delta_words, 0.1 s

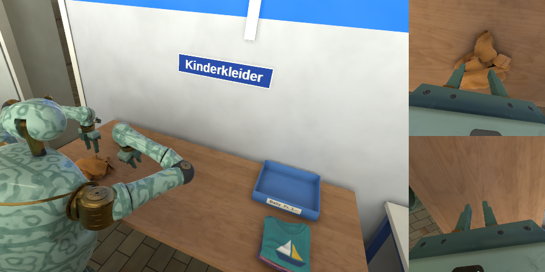R -273 681 871, 11 95 30, 44 -32 84, 26. L -564 747 1061, 0 100 1, 88 0 -47, 52. Base. Camera 1665, 3 51 86, 100 -6 0

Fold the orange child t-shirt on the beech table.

R right 0 L left 1 down 12 near 1 tipaway 0 B500500500
